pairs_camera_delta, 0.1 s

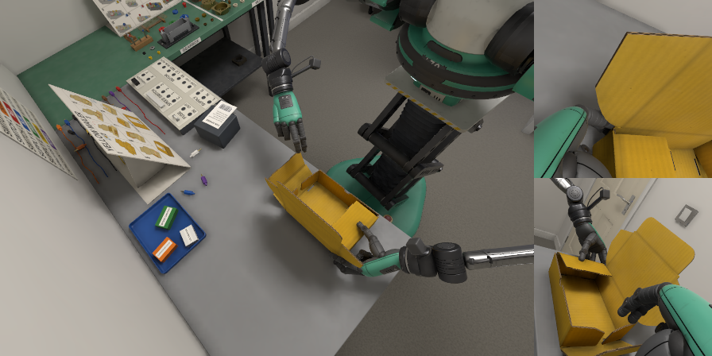R 93 -112 752, 25 71 65, 5 67 -74, 73, tips 15 2 124, 24 90 126, 7 91 125, -10 40 66, -22 39 60. L 215 168 681, -43 -41 81, 61 -79 -7, 93, tips 15 6 124, 24 -102 125, 6 -102 126, -10 -40 66, -21 -39 59. Base. Camera 1559, -12 -48 -87

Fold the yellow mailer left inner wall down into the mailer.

R: position x=-29 y=-4 z=+16 rotation rx=-5.1 ry=-4.2 rz=-8.0 grip=+1 thumb thumb_x=+0 thumb_y=+0 thumb_z=+0 index index_x=+0 index_y=+0 index_z=+0 middle middle_x=+0 middle_y=+0 middle_z=+0 ring ring_x=+0 ring_y=+0 ring_z=-1 little little_x=+0 little_y=+0 little_z=+0 | L: position x=+1 y=+2 z=+2 rotation rx=-0.5 ry=+0.1 rz=+0.2 grip=-3 thumb thumb_x=-5 thumb_y=-3 thumb_z=+0 index index_x=+0 index_y=+0 index_z=+0 middle middle_x=-1 middle_y=+1 middle_z=+0 ring ring_x=+0 ring_y=+0 ring_z=+0 little little_x=+0 little_y=+0 little_z=+0 | base forward=+0 left=+0 turn_left=+0.0
